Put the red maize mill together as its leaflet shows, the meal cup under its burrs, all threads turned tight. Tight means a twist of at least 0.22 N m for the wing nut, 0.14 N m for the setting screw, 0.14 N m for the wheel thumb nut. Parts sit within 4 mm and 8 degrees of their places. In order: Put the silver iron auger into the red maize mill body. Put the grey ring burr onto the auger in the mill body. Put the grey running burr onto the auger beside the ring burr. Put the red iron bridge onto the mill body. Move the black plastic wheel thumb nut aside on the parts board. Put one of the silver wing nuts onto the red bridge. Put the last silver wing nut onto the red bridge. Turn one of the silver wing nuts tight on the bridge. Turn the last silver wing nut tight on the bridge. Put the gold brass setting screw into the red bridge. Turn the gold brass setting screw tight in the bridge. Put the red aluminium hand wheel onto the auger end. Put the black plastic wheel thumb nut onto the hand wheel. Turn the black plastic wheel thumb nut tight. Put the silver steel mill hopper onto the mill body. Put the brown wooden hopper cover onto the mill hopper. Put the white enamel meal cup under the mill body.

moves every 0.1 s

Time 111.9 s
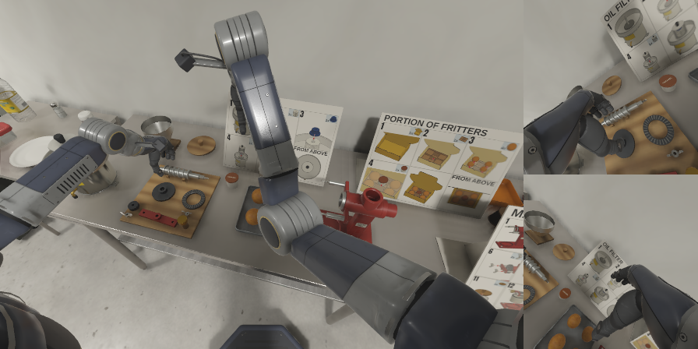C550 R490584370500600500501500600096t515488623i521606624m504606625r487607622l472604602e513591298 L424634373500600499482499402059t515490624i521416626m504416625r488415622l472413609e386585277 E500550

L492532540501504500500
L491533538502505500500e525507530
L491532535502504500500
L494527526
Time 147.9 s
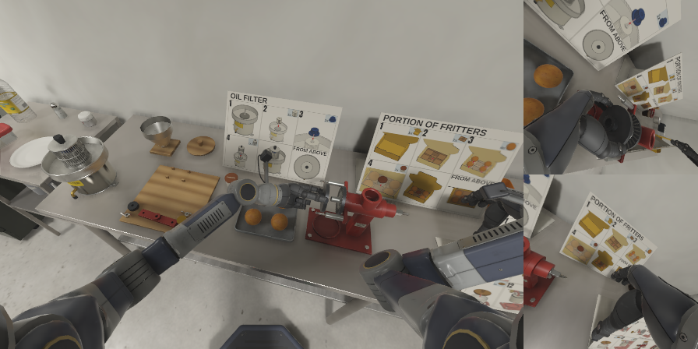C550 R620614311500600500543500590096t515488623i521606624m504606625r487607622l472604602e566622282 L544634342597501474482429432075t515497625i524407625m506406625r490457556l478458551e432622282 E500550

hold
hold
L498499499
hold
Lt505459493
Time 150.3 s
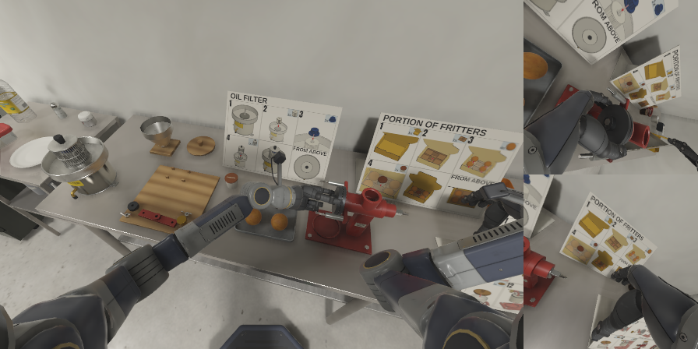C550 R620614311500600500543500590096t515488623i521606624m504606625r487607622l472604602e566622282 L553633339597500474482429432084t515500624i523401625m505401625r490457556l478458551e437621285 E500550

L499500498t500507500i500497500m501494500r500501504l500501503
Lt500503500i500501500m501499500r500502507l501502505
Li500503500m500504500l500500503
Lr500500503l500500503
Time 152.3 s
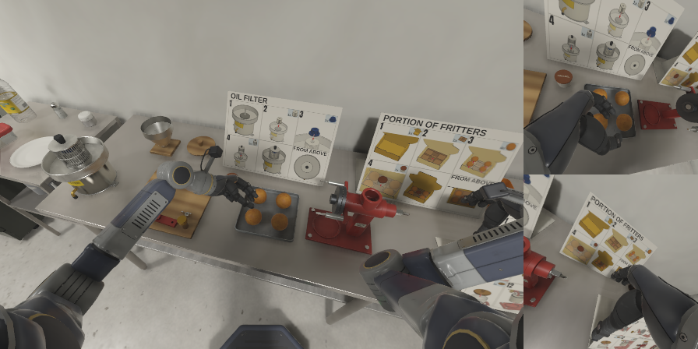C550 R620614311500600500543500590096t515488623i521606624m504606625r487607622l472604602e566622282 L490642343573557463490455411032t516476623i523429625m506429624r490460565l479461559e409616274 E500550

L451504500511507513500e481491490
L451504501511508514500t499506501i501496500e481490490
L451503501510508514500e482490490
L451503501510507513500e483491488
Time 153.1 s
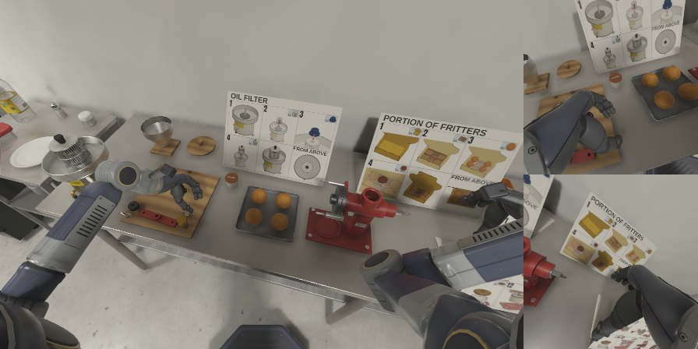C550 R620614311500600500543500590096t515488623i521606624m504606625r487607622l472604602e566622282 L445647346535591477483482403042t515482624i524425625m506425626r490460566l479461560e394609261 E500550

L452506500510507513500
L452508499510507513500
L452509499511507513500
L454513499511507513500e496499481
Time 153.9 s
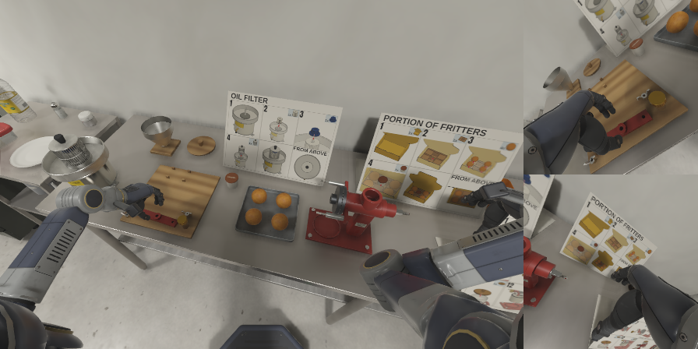C550 R620614312500600500543500590096t515488623i521606624m504606625r487607622l472604602e566622282 L411659346500600500468500405042t515482624i524425625m506425626r490460566l479461560e391609246 E500550

hold
hold
L500499499
L500501499
L500512499
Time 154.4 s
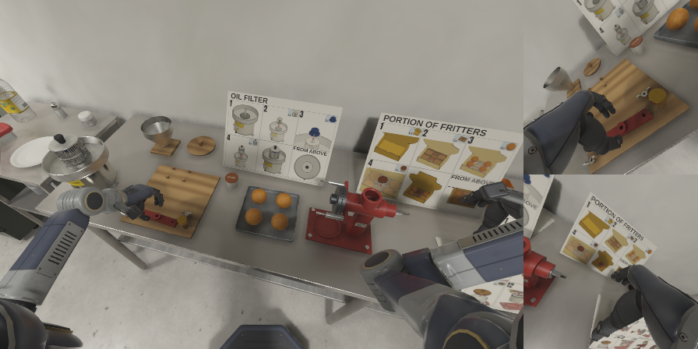C550 R620614312500600500543500590096t515488623i521606624m504606625r487607622l472604602e566622282 L411660347500600500468500405042t515482624i524425625m506425626r490460566l479461560e392610245 E500550

L500523499
L500525499
L501521499
L501511499
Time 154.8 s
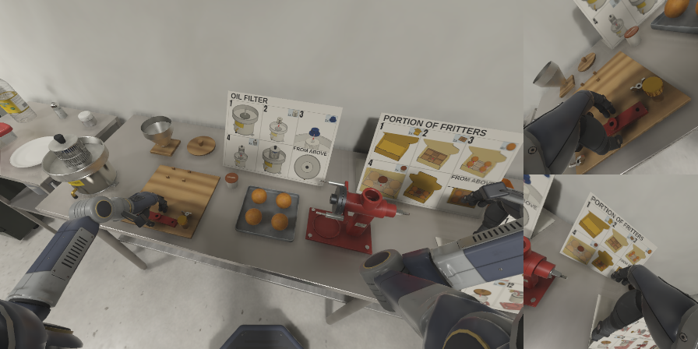C550 R620614311500600500543500590096t515488623i521606624m504606625r487607622l472604602e566622282 L411671346500600500468500405042t515482624i524425625m506425625r490460566l479461560e395613245 E500550

L500503499
hold
Lt500494500i500503500m500504500
Lt500487500i500511500m500512500
L500500499t500487500i500511500m500512500
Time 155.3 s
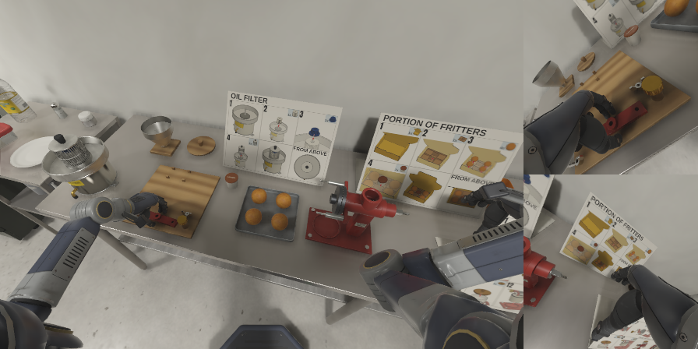C550 R620614312500600500543500590096t515488623i521606624m504606625r487607622l472604602e566622282 L411671347500600500468500405033t515478625i524429625m506430626r490460566l479461560e395613246 E500550

Lt500489500i500511500m500506500
Lt500500499i500502500m500500499
Lt501489496i499504498m500506497r500500499l500500499
Lt502477492i498509497m500512495r500500497l501500497
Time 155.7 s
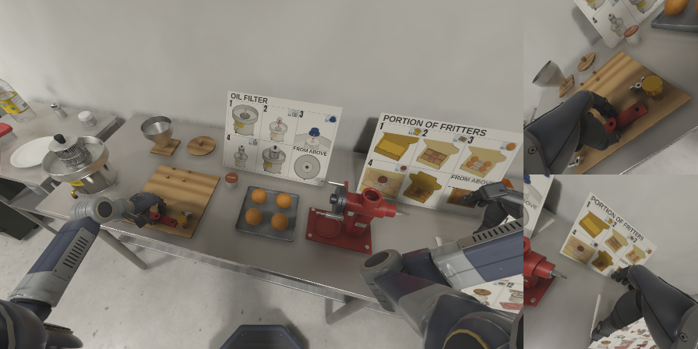C550 R620614312500600500543500590096t515488623i521606624m504606625r487607622l472604602e566622282 L411670347500600500468500405024t515473625i524435626m506434625r490460566l479461560e395613246 E500550

Lt504468488i498514495m499516494
Lt503470488m499515494r500500497l501499497
Li498514495r500500497
Lr500500497l500500498
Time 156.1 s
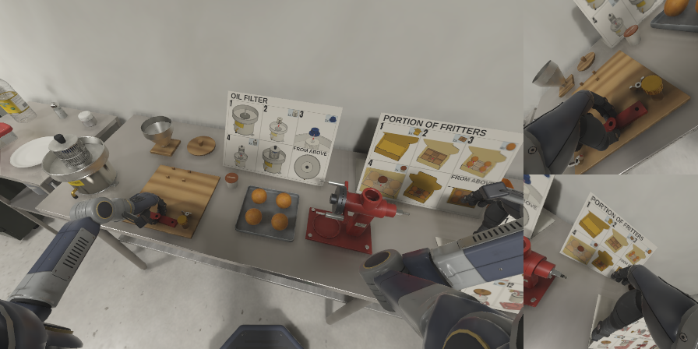C550 R620614312500600500543500590096t515488623i521606624m504606625r487607622l472604602e566622282 L411671347500600500468500405020t515471624i524435625m506435625r490460562l479460556e395613245 E500550

Lr500500497l500500498
hold
L500497499r500499497l500499498
L500486500499499500500
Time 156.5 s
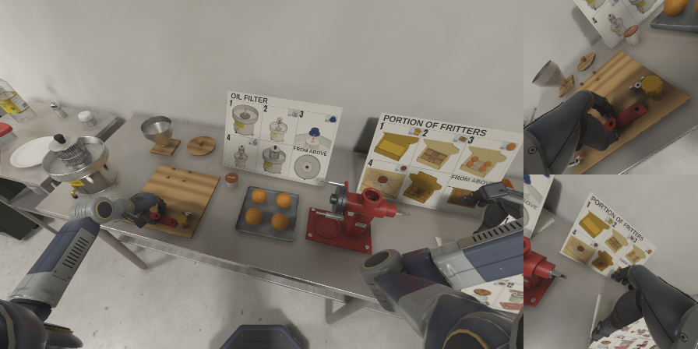C550 R620614312500600500543500590096t515488623i521606624m504606625r487607622l472604602e566622282 L411670346500600500468500405020t515470624i524435625m506435625r490459558l479460553e395613245 E500550

L498472500497497499500
L497462500493494496500r500499498l500499498e484481512
L499459501489491494500e482477520
L512463503487489493500e487480527
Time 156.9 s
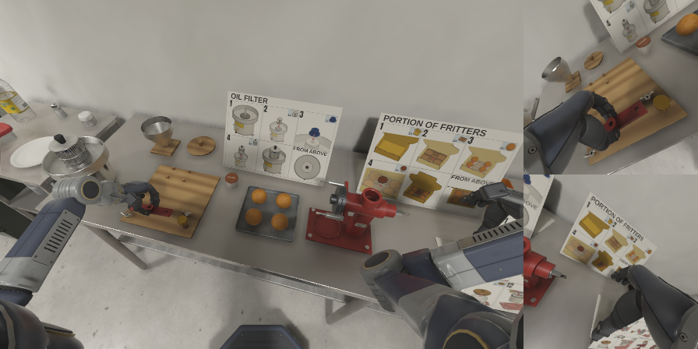C550 R620614311500600500543500590096t515488623i521606624m504606625r487607622l472604602e566622282 L411654347507599488478490403020t515470624i524435625m506435625r490458556l478458551e390607250 E500550

L527471504486489492500r499498499e493485530
L536479504486489493500e498488531
L540485503486489493500e502491531
L541489502487488493500e506494531
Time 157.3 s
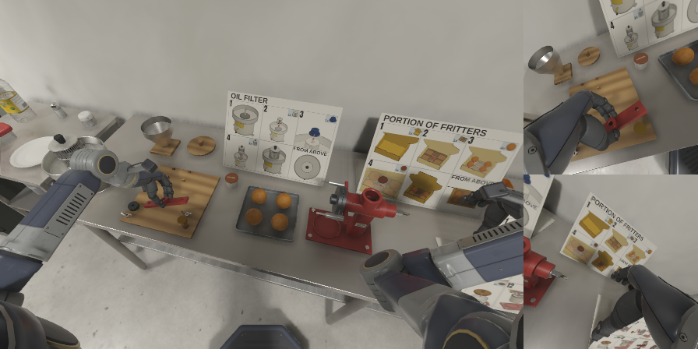C550 R620614311500600500543500590096t515488623i521606624m504606625r487607622l472604602e566622282 L428646348522593470492471405020t515470624i524435625m506435625r490457556l478458551e388601263 E500550

L541491502487488493500e508495530
L541492502486489492500e511496530
L541493502486489492500e513497529
L541494501487489493500e514498527
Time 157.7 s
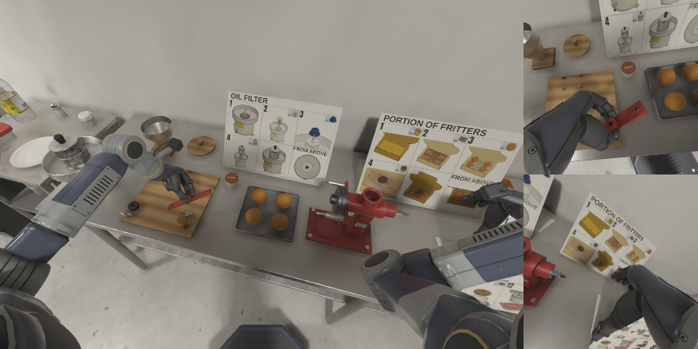C550 R620614311500600500543500590096t515488623i521606624m504606625r487607622l472604602e566622282 L446643348538582456504452413020t515470624i524435625m506435625r490457556l478458551e393600275 E500550

L541494501487488493500e516499525
L541494501487488492500e518500524
L541495500487489492500e519501522
L541496499486489492500e519502521
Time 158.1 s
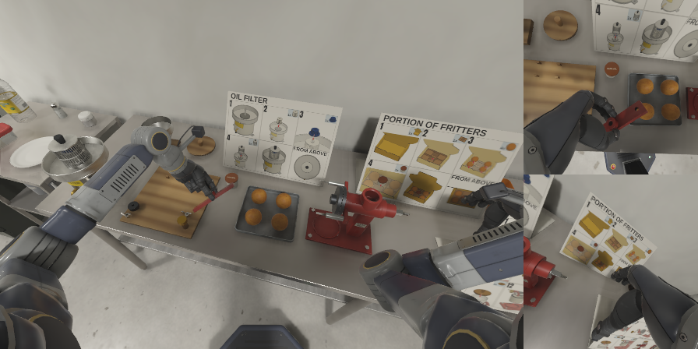C550 R620614311500600500543500590096t515488623i521606624m504606625r487607622l472604602e566622282 L465641348555566449512434426020t515470624i524435625m506435625r490457556l478458551e400600285 E500550

L542496500487489493500e520502519
L541496500487489493500e521502517
L541495499487488492500e521503515
L541496498486488492500e521504513
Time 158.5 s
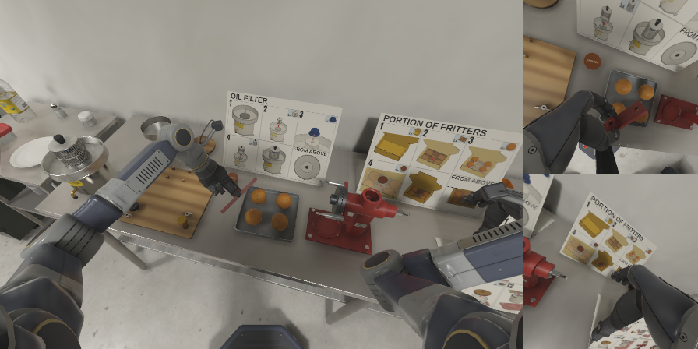C550 R620614311500600500543500590096t515488623i521606624m504606625r487607622l472604602e566622282 L484639348570549448515419444020t515470624i524435625m506435625r490457556l478458551e409601292 E500550

L541496498487489492500e522505512
L541496497487489493500e521505510
L541496497487489493500e521505509
L541496497487489492500e521506507
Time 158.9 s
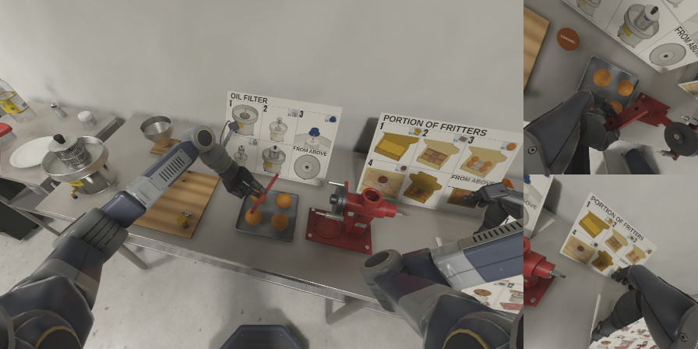C550 R620614311500600500543500590096t515488623i521606624m504606625r487607622l472604602e566622282 L503637348583530453513408464020t515470624i524435625m506435625r490457556l478458551e418604296 E500550

L541496496486488492500e521507505
L541496495486488493500e521507504
L541496494487489493500e521507502
L541497493487489492500e520508500
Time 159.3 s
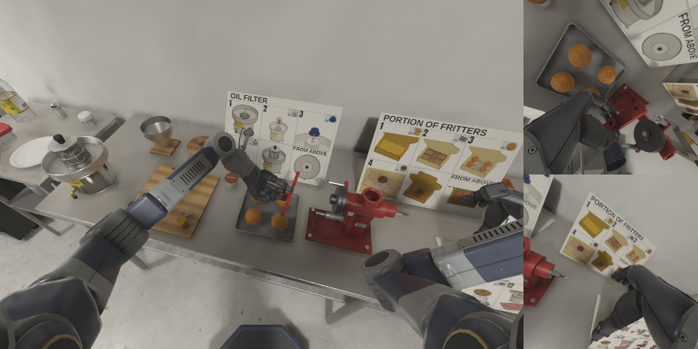C550 R620614311500600500543500590096t515488623i521606624m504606625r487607622l472604602e566622282 L522635346593511464507401486020t515470624i524435625m506435625r490457556l478458551e427607298 E500550

L539497492488489493500t504472489i498515495m499516493
L532499492491492495500
L524498493494494496500
L512499495
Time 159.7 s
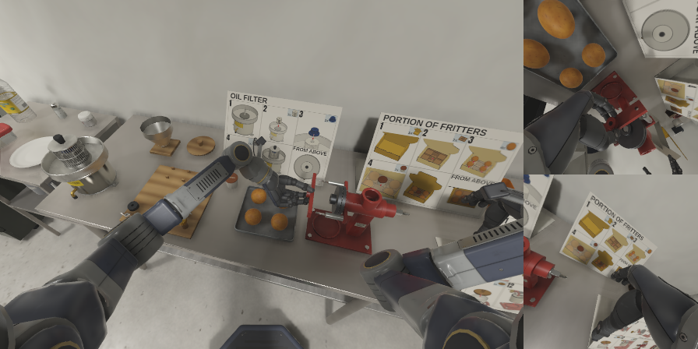C550 R620614311500600500543500590096t515488623i521606624m504606625r487607622l472604602e566622282 L535634344597501474500400500020t515470624i524435625m506435625r490457556l478458551e434610297 E500550

L503499497499499499500
hold
L498499499
hold
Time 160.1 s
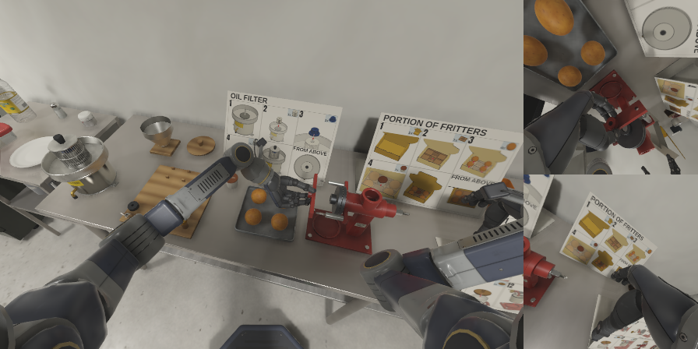C550 R620614311500600500543500590096t515488623i521606624m504606625r487607622l472604602e566622282 L536634344597500474500400500020t515470624i524435625m506435625r490457556l478458551e435611297 E500550

hold
L504498497502501501500
L509498496503502501500
L512498495502501501500
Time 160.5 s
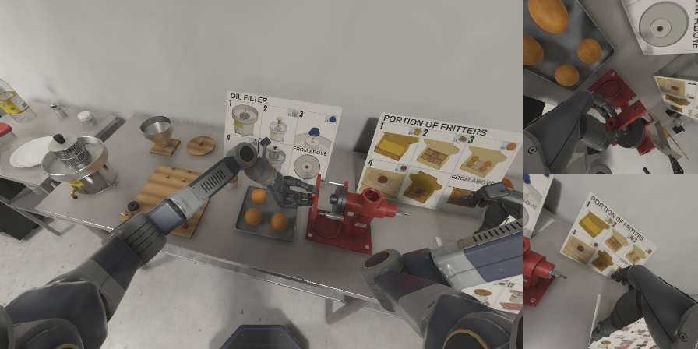C550 R620614311500600500543500590096t515488623i521606624m504606625r487607622l472604602e566622282 L538634343596502473501400498020t515470624i524435625m506435625r490457556l478458551e436610298 E500550

L513499496
L514499495
L512499496
L507498497
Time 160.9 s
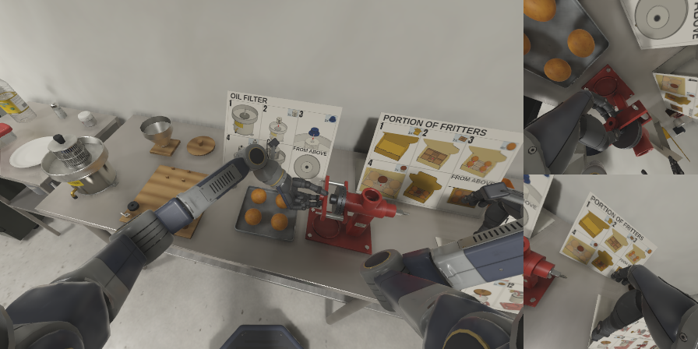C550 R620614311500600500543500590096t515488623i521606624m504606625r487607622l472604602e566622282 L544634342596502473502400498020t515470624i524435625m506435625r490457556l478458551e439609299 E500550

L501498498
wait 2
L500499498t502479493i498512496m500512495
Lt501493498i499504499m500504499
Lt500501500i500499500m500499500
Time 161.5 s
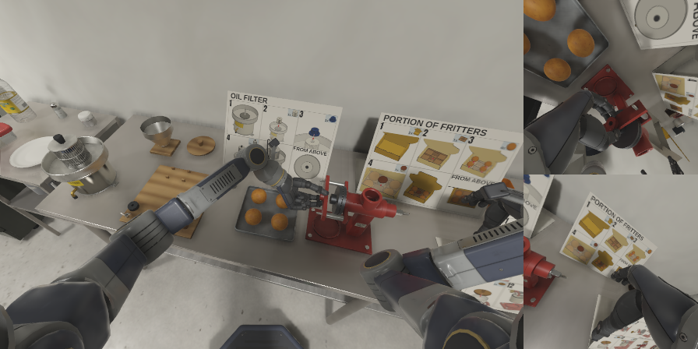C550 R620614311500600500543500590096t515488623i521606624m504606625r487607622l472604602e566622282 L544634342596502473502400498021t515471624i524435625m506435625r490457556l478458551e439610299 E500550

Lt500502500i500498500m499498500
Lt500503500i500497500m500497500
Lt500504500i500497500m500497500
Lt500506500i500494500m500495499r500502504l500501504
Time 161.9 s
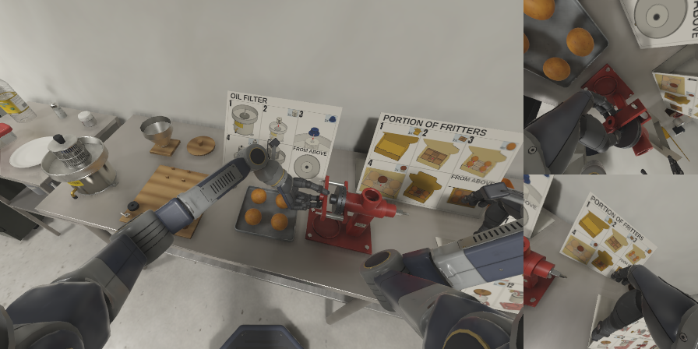C550 R620614311500600500543500590096t515488623i521606624m504606625r487607622l472604602e566622282 L544634342596502473502400498030t515474624i524430625m506430626r490457556l478458551e439610299 E500550

Ll500501503
Li500499500m500498500r500502506l501502505
Ll500500503
Lr500500504l500500503
